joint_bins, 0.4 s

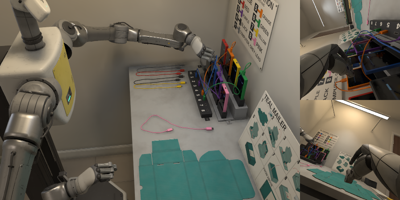R joints -15 68 -70 120 -111 -75 145, 278 -237 100, 84 31 -45, 47 -2 88, 9, tips 17 33 122, 18 68 124, 7 47 81, -11 44 71. L joints 41 54 -42 62 -32 41 22, 806 335 206, 90 -19 -40, 15 98 -12, 0, tips 19 -47 122, 19 -61 124, 7 -49 67, -11 -46 60. Torso joints 805. Base. Camera 399 -912 1025, 3 76 -65, 100 -8 -4

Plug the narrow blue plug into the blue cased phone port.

128 128 128 128 128 128 128 22 128 128 128 128 128 128 128 128 128 128 128 128 127 126 128 126 129 129 126 0 128 128 128 128 128 128 128 128 128 128 128 128 128 128 128 128
